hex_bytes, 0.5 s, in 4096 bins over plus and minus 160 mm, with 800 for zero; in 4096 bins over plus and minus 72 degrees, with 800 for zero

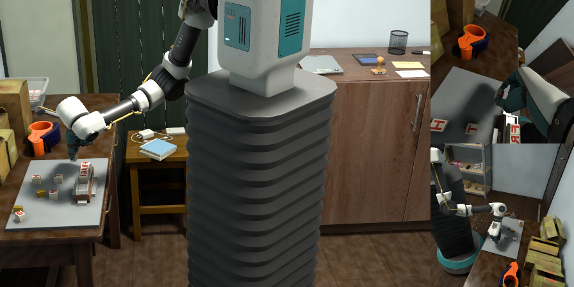R -431 893 1650, -18 98 2, 12 1 99, 8, tips 15 30 124, 15 63 125, 7 43 67, -9 40 59, -21 39 54. Base. Camera 1712, 1 46 89, 100 -1 0

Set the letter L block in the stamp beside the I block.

71D5856728A77F7463FFF7F67828387E68848408018077DD7F58147DE7FD80C7F1800800800
